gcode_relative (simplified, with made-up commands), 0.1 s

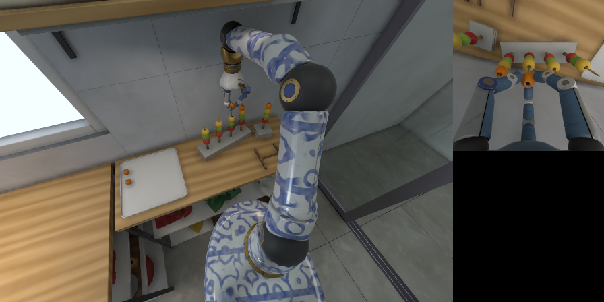R 577 65 243, 0 -1 -100, 0 100 -1, 21, tips 0 -20 146, 16 9 146, -15 9 146. Base. Camera 13 144 698, 58 -6 -81, -10 -99 0

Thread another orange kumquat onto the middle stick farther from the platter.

G91 G1 X0.0 Y0.0 Z-6.8 A0.0 B0.0 C0.0 S5.8
